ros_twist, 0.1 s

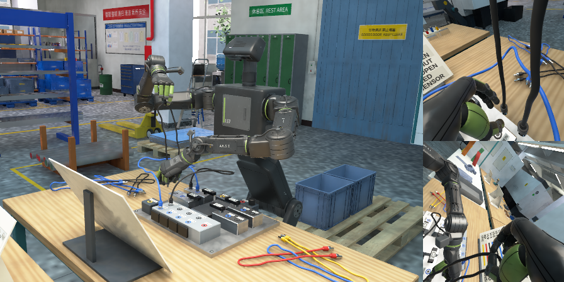R 445 -47 403, 19 26 -95, 33 89 31, 0, tips 17 34 107, 19 50 108, 7 45 63, -10 43 56, -22 42 51. L 447 -30 110, -26 -40 -88, -86 51 2, 27, tips 15 -26 124, 23 -68 125, 6 -68 126, -10 -40 66, -22 -39 60. Base. Camera 1358 1113 612, -69 -69 -23, -71 70 3

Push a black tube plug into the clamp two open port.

right_twist: {linear: {x: 0.002, y: -0.005, z: -0.001}, angular: {x: 0.00, y: 0.00, z: 0.00}}
right_gripper: {position: 0.000}
right_thumb: {thumb_x: 0.000, thumb_y: 0.000, thumb_z: 0.000}
right_index: {index_x: 0.000, index_y: 0.000, index_z: 0.000}
right_middle: {middle_x: 0.000, middle_y: 0.000, middle_z: 0.000}
right_ring: {ring_x: 0.000, ring_y: 0.000, ring_z: 0.000}
right_little: {little_x: 0.000, little_y: 0.000, little_z: 0.000}
left_twist: {linear: {x: -0.027, y: -0.054, z: -0.003}, angular: {x: 0.00, y: 0.00, z: 0.00}}
left_gripper: {position: 0.027}
left_thumb: {thumb_x: 0.000, thumb_y: 0.000, thumb_z: 0.000}
left_index: {index_x: 0.000, index_y: 0.000, index_z: 0.000}
left_middle: {middle_x: 0.000, middle_y: 0.000, middle_z: 0.000}
left_ring: {ring_x: 0.000, ring_y: 0.000, ring_z: 0.000}
left_little: {little_x: 0.000, little_y: 0.000, little_z: 0.000}
cmd_vel: {linear: {x: 0.000, y: 0.000}, angular: {z: 0.00}}
